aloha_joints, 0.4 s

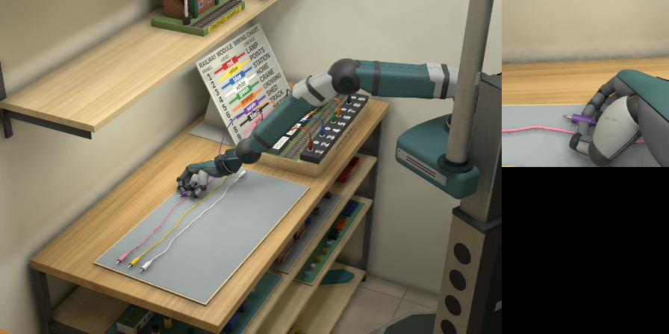R joints -52 79 60 -13 57, 517 642 826, -11 67 -73, 98 17 1, 1, tips 18 34 106, 18 57 108, 6 44 71. Torso joints 697. Base. Camera -1200 1541 2102, 71 -47 -52, -55 -84 0
[-0.907, 1.371, 1.055, -0.233, 0.991, 0.01, 0.018, 0.034, 0.106, 0.018, 0.057, 0.108, 0.006, 0.044, 0.071, 0.697, 0.000, 0.000, 0.000]

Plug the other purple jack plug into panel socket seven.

[-0.908, 1.390, 1.086, -0.363, 1.104, 0.00, 0.017, 0.035, 0.106, 0.018, 0.055, 0.107, 0.006, 0.044, 0.071, 0.697, 0.000, 0.000, 0.000]
